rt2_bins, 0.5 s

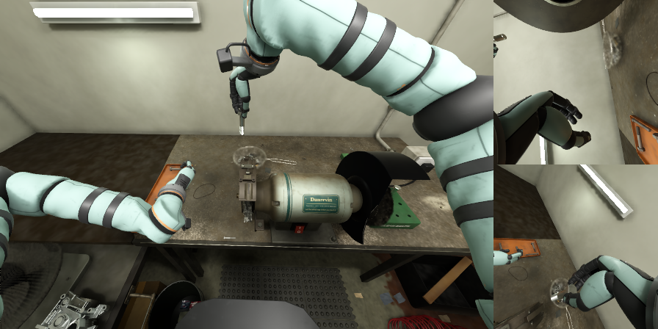R 470 29 379, 1 1 -100, 89 45 1, 14, tips 12 26 104, 18 53 105, 3 53 105. L 467 228 167, 69 55 -47, -72 54 -43, 24, tips 13 -21 105, 17 -58 106, 3 -58 105. Base. Head 2 40. Camera 103 4 551, 73 2 -68, 3 -100 0

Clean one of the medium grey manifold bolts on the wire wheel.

0 148 24 130 128 128 115 254 128 128 128 128 128 128 128 128 128 131 161 113 64 160 186 177 128 128 128 128 128 128 128 128 128 128 128 128 128 128
